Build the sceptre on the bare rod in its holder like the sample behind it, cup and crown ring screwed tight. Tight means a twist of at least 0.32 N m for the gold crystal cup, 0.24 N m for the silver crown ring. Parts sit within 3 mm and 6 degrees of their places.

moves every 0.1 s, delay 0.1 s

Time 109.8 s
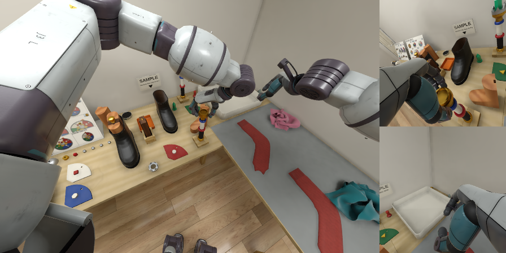C552 R584594375463587533561497579019t524531633i525585635m509555593e664554249 L519617366498600502596503474047t522479654i534411655m509412655e446517351

L500500500500501500500t501481497i499505499m499505498
Li499507499m500507498
L500500500500502500500t501483497i499509499m500508498
L500500500500503500500
L500500500500504500500
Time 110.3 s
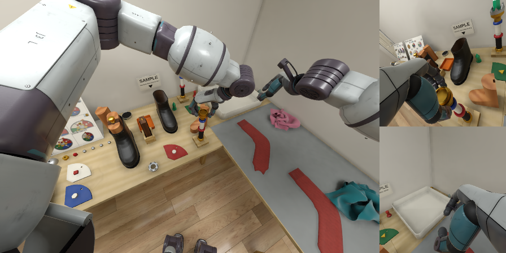C552 R583594375463587533561497579019t524531633i525585635m509555593e664554249 L519617366498600502596503472045t522475653i534410655m509411655e446517351

L500500500500508500500
L500500500500519500500e493490498
L499500500500532500500
L500499500500545500500e476480494
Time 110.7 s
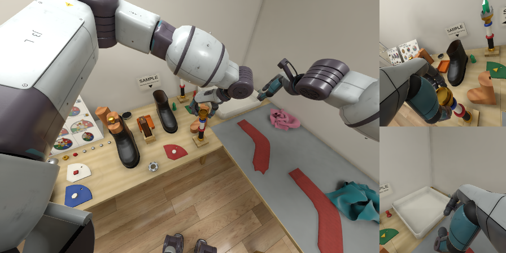C552 R583594375463587532561497579019t524531633i525585635m509555593e664554249 L519617366498600502591503459044t522475653i534410655m509411655e444515350

L500500501500554500500
L500500500500559500500e456478489
L499500500500560500500
L499500500500560500500e440486484
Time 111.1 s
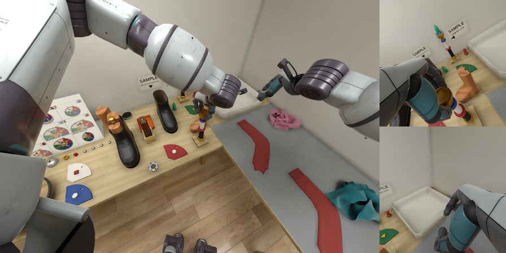C552 R584594375463587532561497579019t524531633i525585635m509555593e664555249 L519617367499600503542503409044t522475653i534410655m509411655e432507348

L499500500499560500500
L499500500499558499500e445490480
L499500499499555499500
L499500499499549499500e478480485
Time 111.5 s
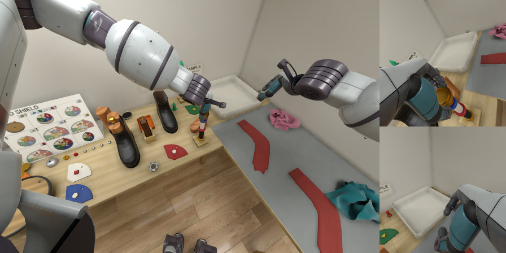C552 R584594376463587532561497579019t524531633i525585635m509555593e665555249 L520618367500600502461502408044t522475653i534410655m509411655e411502341

L500501499498543499500
L500500500498539499500
L500500501499529500500e529463494
L500500502499517500500e517480497
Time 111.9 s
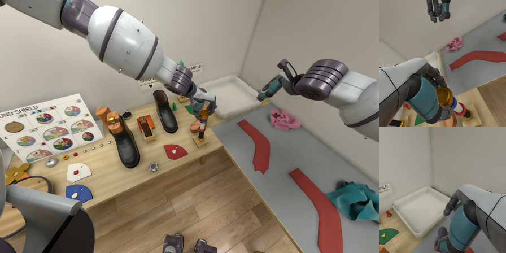C552 R584594375463587533561497579019t524531633i525585635m509555593e665555249 L520617366502600501413502450044t522475653i534410655m509412654e410490336

L499500501499510500500e507492499
L498500501499508500500e503498500
L499500501499508500500
L501500501500508500500e491510502
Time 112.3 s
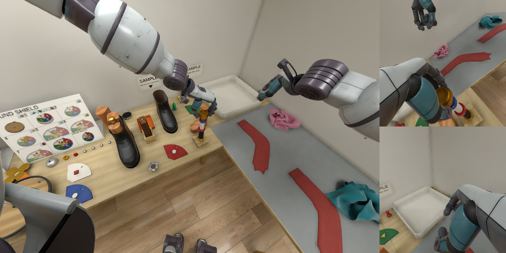C552 R584594375463587532561497579019t524531633i525585635m509555593e664555249 L519617366502600500405502468044t522475653i534410655m509412654e413487336

L502500499500509501500e483523504
L501500499500509501500
L499500499499509500500
L499500500500509500500t499483497
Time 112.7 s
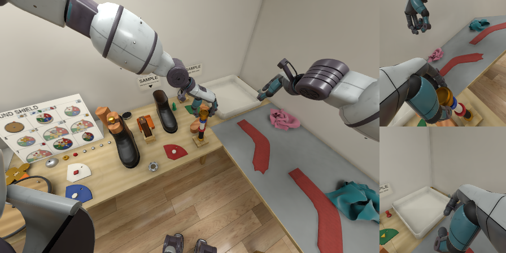C552 R583594375463587533561497579019t524531633i525585635m509555593e664555249 L520617366502600500402502480044t522475653i534410655m509412654e406495337

L499500500500509500500
L501500500500509500500
L501501500499508500500
L500501500499511501500e494522503
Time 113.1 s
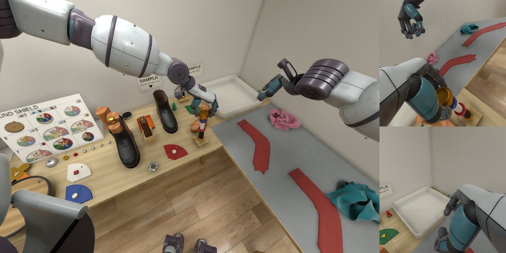C552 R584594375463587533561497579019t524531633i525585635m509555593e664555249 L520617366502600500400502492044t521475653i534410655m509412654e399508338

L500501499500520501500
L500501500500530501500e501542508
L500501500499536501500
L500502500499543501500e524532514
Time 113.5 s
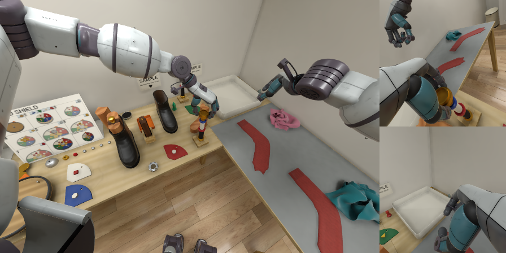C552 R584594375463587533561497579019t524531633i525585635m509555593e664555249 L520617366502600499402502520044t521475653i534410655m509412654e396521340

L500502499499551502500
L501501499499556502500e552517520
L502502499500559502500e560509520
L501501500500560503500
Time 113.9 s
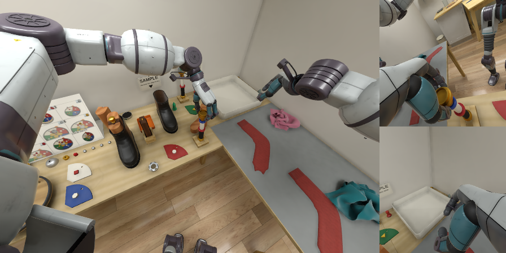C552 R584594375463587532561497579019t524531633i525585635m509555593e664555249 L519617366502600498437503577044t521475653i534411655m509412654e409533346

L500501500500560504500e563499514
L500501500501560504500e559494510
L501501500501559503500e552490506
L501501500501543503500
